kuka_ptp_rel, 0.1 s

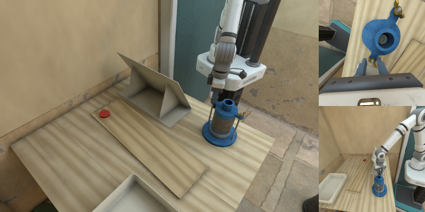R joints -40 22 112 0 46 89, 429 309 189, 0 1 -100, 76 65 1, 30. Torso joints 574. Base. Camera 1021 757 778, -41 -62 -67, -84 55 0

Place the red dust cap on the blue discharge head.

PTP_REL {A1 0.01, A2 -0.07, A3 0.02, A4 -0.01, A5 0.05, A6 0.12}
GRIP(33.1)
